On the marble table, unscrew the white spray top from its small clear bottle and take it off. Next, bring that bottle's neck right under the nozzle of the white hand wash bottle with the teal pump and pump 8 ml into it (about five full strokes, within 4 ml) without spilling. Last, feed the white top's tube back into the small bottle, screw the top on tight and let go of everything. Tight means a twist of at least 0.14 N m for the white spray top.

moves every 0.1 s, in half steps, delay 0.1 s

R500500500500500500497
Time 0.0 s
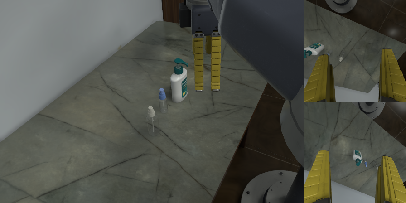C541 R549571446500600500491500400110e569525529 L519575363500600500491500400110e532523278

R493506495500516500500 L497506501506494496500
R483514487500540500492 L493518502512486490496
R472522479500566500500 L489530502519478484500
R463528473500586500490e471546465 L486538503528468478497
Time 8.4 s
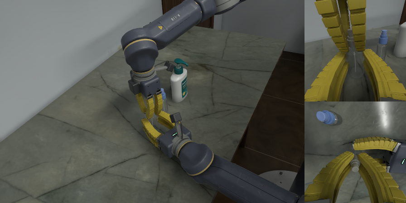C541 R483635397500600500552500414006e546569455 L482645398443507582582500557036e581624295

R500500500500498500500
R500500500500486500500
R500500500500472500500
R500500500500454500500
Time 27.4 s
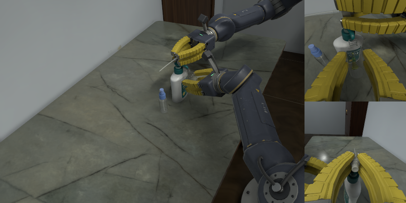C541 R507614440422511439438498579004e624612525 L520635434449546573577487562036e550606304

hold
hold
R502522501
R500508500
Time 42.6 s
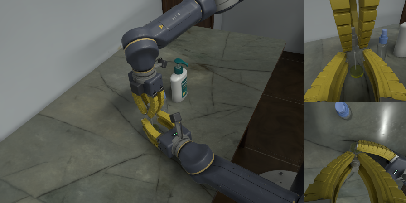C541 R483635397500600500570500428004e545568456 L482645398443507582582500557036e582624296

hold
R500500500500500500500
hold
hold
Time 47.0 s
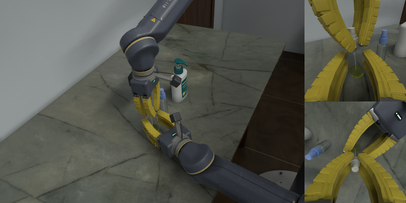C541 R483635397500600500464500407005e540546454 L482645398443507582582500557036e581624296

R500500500500504500500
R500500500500528500500
R500500500500556500500
R500500500500578500500
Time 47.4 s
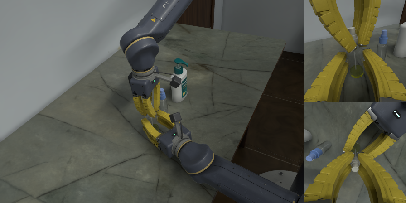C541 R483635397500600500451500413005e540547454 L482645398443507582582500557036e581624296

R500502500500594500500
R500502500500600500500
R500500500500600500500
R500500500500602500500
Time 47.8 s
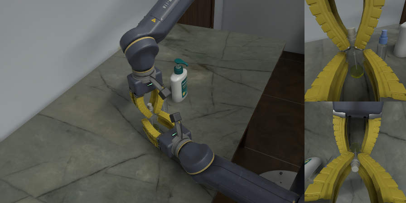C541 R483635397501600500406500465005e541548455 L482645398443507582582500557036e581624296

R500500500500602500500
R500502500502602501500
R500502500502602501500
R500500500500602500500e504518506
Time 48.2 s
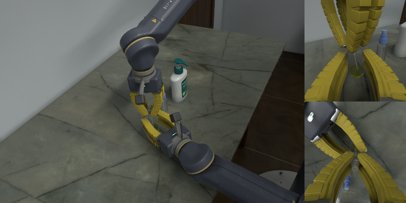C541 R483635397500600500408500540005e541550455 L482645398443507582582500557036e581624296

R500500500500600500500
R500502500500600500500
R500502500500602500500
R502502501502602501500
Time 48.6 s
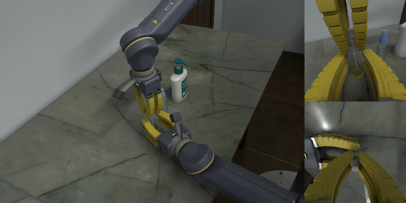C541 R483635397501600500462500592005e542554456 L482645398443507582582500557036e581624296

R500500500502602501500
R500500500500602500500
R500502500500602500500
R500502500500600500500
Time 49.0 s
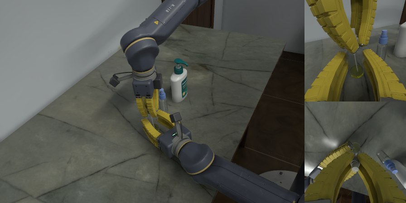C541 R483635397500600500537500593005e542557457 L482645398443507582582500557036e581624296

R500500500500600500500e506522502
R500500500500602500500
R500502500500602500500
R500502500500602500500
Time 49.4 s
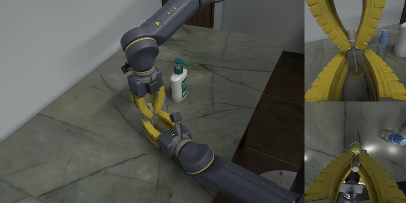C541 R483635397500600500591500542005e543561457 L482645398443507582582500557036e581624296

R500502500500600500500
R500500500500586500500
R500500500500568500500
R500502500500540500500
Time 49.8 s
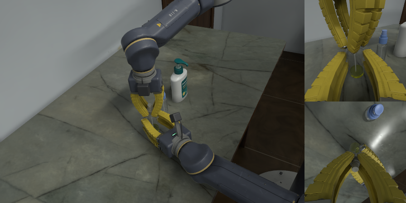C541 R483635397500600500597500475005e544564457 L482645398443507582582500557036e581624296

hold
R500500500501504498500
hold
hold
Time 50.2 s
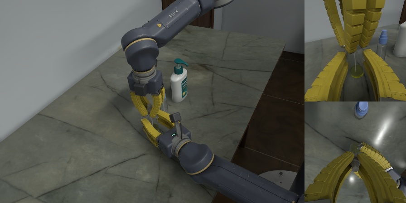C541 R483635397500600500593500464005e544564456 L482645398444507582582500557036e581624296

hold
hold
hold
hold
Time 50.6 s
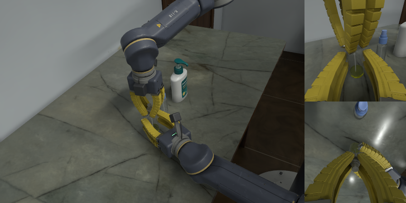C541 R483635397500600500593500464005e544564456 L482645398444507582582500557036e581624296

hold
L500500500499498502500
R500500500500504500500
R500500500500512500500
